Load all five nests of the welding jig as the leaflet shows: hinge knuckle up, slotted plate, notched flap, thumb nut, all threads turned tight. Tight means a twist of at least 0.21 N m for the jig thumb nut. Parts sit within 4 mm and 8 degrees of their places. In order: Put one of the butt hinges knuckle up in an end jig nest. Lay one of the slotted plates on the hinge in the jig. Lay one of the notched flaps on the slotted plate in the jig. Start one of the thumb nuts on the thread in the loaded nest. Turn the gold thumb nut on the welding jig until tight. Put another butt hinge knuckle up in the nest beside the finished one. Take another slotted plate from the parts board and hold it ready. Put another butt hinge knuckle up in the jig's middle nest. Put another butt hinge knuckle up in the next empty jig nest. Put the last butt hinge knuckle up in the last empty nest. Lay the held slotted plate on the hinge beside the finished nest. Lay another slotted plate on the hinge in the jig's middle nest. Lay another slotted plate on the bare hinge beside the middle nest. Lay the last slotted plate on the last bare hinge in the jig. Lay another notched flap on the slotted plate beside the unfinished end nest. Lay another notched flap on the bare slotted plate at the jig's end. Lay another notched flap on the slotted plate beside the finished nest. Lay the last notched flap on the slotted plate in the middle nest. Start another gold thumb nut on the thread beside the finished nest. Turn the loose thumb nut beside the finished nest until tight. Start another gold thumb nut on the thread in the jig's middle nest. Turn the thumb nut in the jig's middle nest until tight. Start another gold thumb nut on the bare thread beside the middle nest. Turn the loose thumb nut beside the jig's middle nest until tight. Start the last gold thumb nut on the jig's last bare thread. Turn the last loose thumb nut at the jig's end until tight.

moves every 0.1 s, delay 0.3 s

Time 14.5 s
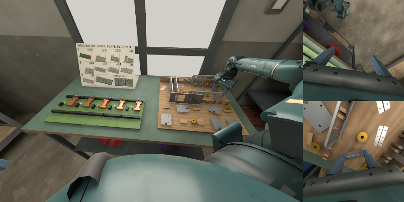C546 R612613377499600500441500581057e612539304 L395575258500600500411500455110e371534187 E475546

R500471500500500499500
R500483500
R500494500
hold
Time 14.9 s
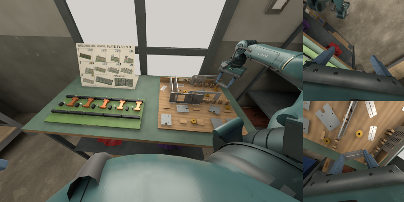C546 R612596377499600500441500581057e613538302 L395575258500600500411500455110e371534187 E475546

hold
hold
B501502500
B503506500
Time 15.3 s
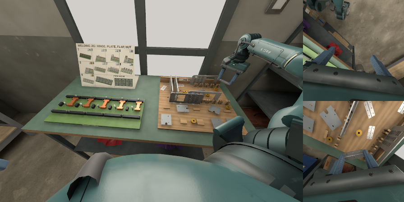C546 R612593377500600500441500581057e613538303 L395575258500600500411500455110e371534187 E475546

B506511500
B509515500
B511519500
B513523500
B515527500
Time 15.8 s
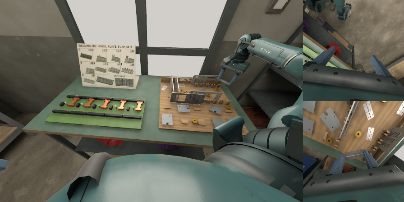C546 R612593377500600500441500581057e612538303 L395575258500600500411500455110e370534188 E475546

B517530500
B519533500
B520535500
B521537500
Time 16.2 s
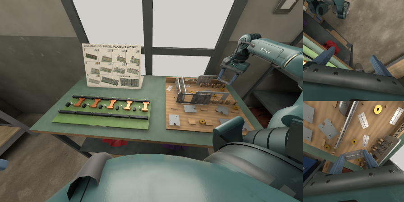C546 R612593377500600500441500581057e611538303 L395575258500600500411500455110e369534188 E475546

B522538500
B522539500
B522540500
B522539500
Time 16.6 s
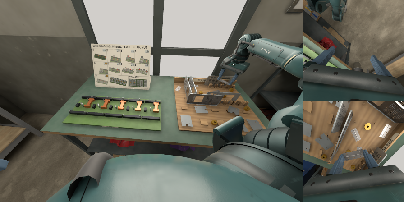C546 R612593377500600500441500581057e611538303 L395575258500600500411500455110e369534188 E475546

B522538500
B521537500
B520536500
B519533500
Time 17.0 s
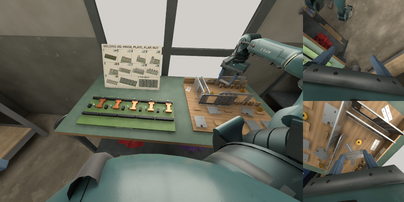C546 R612593377500600500441500581057e611538303 L395575258500600500411500455110e369534188 E475546

B517530500
B515527500
B513523500
B512519500
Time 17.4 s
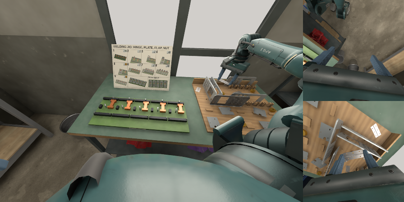C546 R612593377500600500441500581057e612538303 L395575258500600500411500455110e370534188 E475546

B509515500
B506511500
B503507500
hold
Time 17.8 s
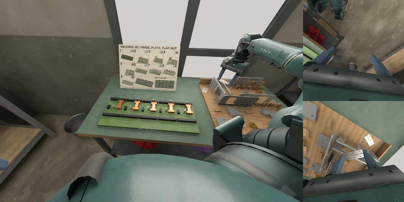C546 R612593377500600500441500581057e612538303 L395575258500600500411500455110e371534188 E475546

hold
hold
hold
hold
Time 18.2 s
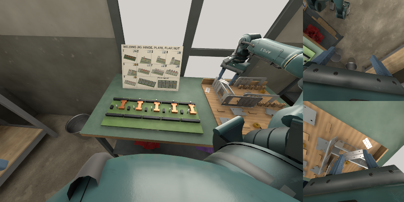C546 R612593377500600500441500581057e613538303 L395575258500600500411500455110e372534187 E475546

R485501498500502500500
R469502495500504500500
R455503493500506500500
R447503491500507501500
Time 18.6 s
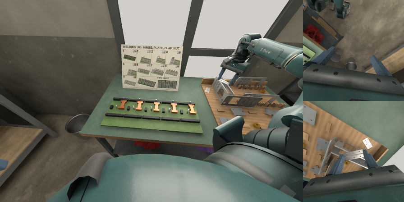C546 R611593377500600500441500581057e613538302 L395575258500600500411500455110e371534187 E475546

R442504490500507501500
R441504490500507501500
R441503491500508501500
R442503491500508501500e487491515
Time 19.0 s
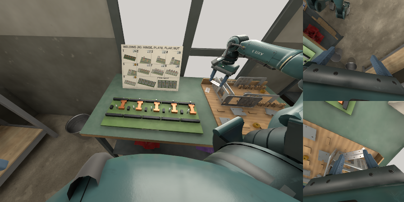C546 R592594374500600500449500586057e613538303 L395575258500600500411500455110e371534187 E475546

R442504490500508500500
R442504490500508500500
R442504490499507501500
R443504491500507501500
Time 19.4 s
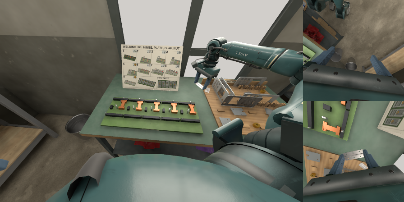C546 R568596370500600500459500591057e607535309 L395575258500600500411500455110e371534187 E475546

R442504490500508501500
R442503490500508501500e468491523
R442503490500508501500e463489523
R443503491500507500500
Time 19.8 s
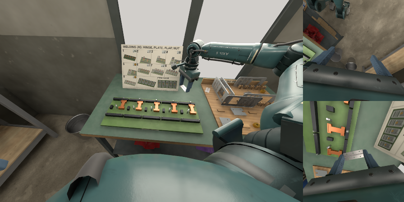C546 R543597367501600500469500595057e597532319 L395575258500600500411500455110e371534187 E475546

R442504491500507500500
R442504491500508501500
R442504490500508501500
R443503490500507501500
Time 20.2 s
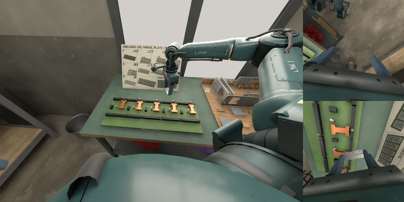C546 R519598363501600500479501598057e580529329 L395575258500600500411500455110e371534187 E475546

R443504490500507500500
R443504491500508500500e449499506
R442504491500508501500
R442503491500507501500
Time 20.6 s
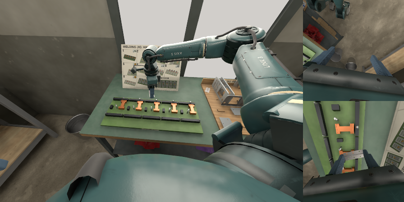C546 R495600359500600500491500600057e560529334 L395575258500600500411500455110e371534187 E475546

R442504490500507500500
R445504491501507500500
R461510493501505501500
R479513497501503501500
